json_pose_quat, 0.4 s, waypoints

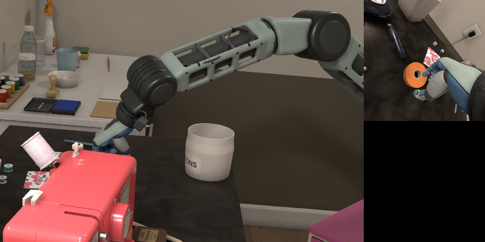R 593 707 61, -6 -20 -98, 77 61 -17, 24, tips 13 14 104, 13 65 106, 5 37 63, -8 34 56, -18 33 50. Camera -335 1463 578, 66 -68 -32, -69 -71 8
{"arm": {"position": [0.593, 0.707, 0.061], "rotation": [0.015, 0.428, 0.898, -0.103], "gripper": 0.024, "thumb": [0.013, 0.014, 0.104], "index": [0.013, 0.065, 0.106], "middle": [0.005, 0.037, 0.063], "ring": [-0.008, 0.034, 0.056], "little": [-0.018, 0.033, 0.050]}}

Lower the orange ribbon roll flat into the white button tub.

{"arm": {"position": [0.592, 0.709, 0.015], "rotation": [0.012, 0.415, 0.904, -0.103], "gripper": 0.025, "thumb": [0.013, 0.013, 0.104], "index": [0.013, 0.065, 0.105]}}
